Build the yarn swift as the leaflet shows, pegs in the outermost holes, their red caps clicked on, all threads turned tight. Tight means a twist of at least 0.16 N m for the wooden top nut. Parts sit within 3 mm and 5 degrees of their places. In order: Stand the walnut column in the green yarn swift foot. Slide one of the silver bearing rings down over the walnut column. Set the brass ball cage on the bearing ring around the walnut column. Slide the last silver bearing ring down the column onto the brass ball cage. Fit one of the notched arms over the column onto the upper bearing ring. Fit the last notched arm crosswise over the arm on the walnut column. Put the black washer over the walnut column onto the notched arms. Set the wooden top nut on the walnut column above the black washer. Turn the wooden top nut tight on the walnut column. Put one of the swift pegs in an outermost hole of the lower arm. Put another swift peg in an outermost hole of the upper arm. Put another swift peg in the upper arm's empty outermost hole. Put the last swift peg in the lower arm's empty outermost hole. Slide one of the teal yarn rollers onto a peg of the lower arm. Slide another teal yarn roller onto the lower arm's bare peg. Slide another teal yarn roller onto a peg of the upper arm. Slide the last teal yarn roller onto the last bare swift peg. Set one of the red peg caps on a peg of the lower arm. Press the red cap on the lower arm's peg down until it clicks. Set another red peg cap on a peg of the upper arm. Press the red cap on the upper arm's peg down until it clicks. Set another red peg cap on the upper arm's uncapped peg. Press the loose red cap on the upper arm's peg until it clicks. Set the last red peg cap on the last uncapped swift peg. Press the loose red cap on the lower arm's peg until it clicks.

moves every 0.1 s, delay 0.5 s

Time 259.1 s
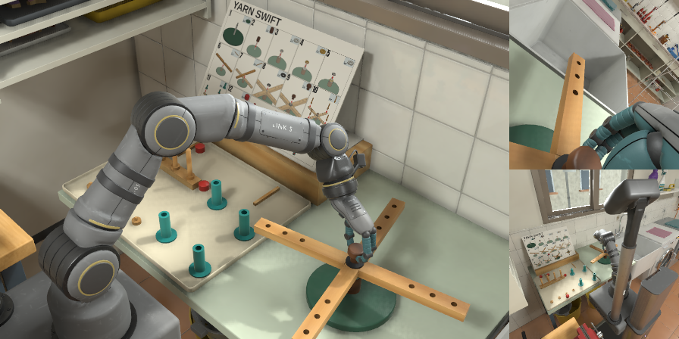C537 R549714468500600500536500407026t514519605i518558606m504558605e467642465

R500500500500450500500t500496500i500503500m500504500
R500500500500439500500t500494500i500508499m500507500
R500500500500433500500i499506499
R499500500500431500500t499497500
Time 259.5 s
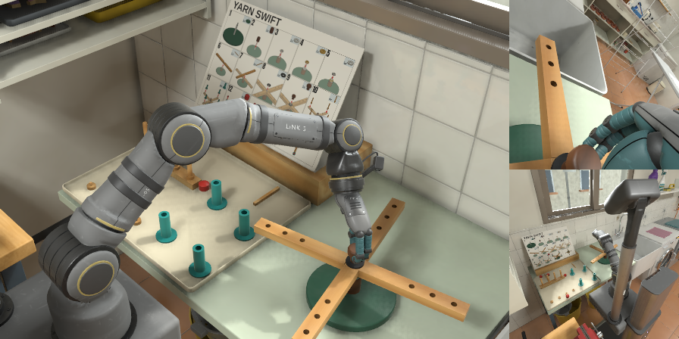C537 R549714468501600500522500402030t514518605i518561606m504560605e470646467

R499500501500430500500i499500500
R499500500500434500500i500499500
R500499500500439500500
R501499500500443499500
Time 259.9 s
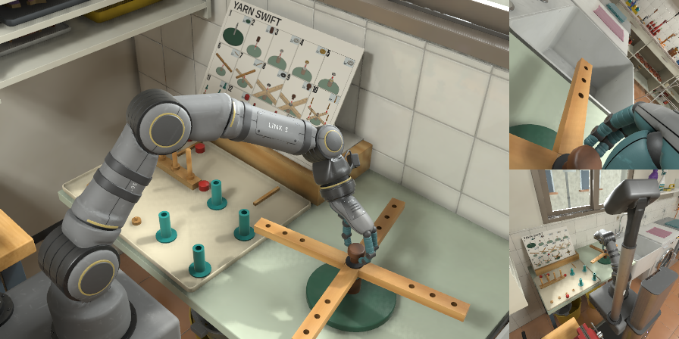C537 R549714468500600500571500429041t514513605i518567605m504566605e461635460

R502498499501446499500
R502498499501447499500
R503497500502444499500e525519432
R503496501503440500500
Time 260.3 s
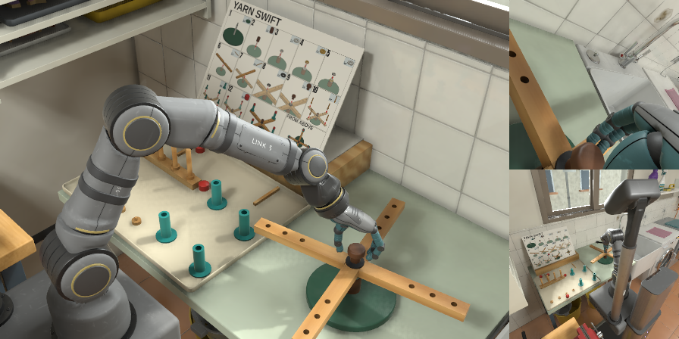C537 R548715469498600500600502493043t513511605i517567605m504567605e458629448

R503494500503435500500
R503493499503432500500
R502495499503431500500
R502497499503431500500
